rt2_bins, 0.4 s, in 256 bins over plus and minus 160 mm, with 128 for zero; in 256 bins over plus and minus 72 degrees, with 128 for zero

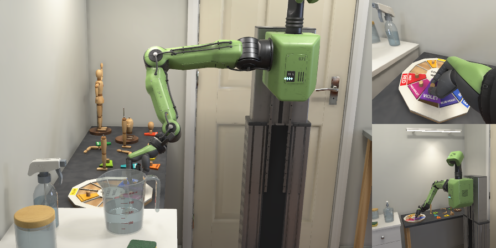R 350 -565 51, 49 -9 -87, 2 -99 11, 2, tips 16 33 124, 16 57 126, 7 45 63, -10 43 56. Base. Camera 1797 -409 651, -97 1 -26, 0 100 2

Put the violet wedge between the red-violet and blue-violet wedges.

0 128 129 127 128 128 128 255 127 124 129 127 131 129 128 128 129 128 128 129 128 128 128
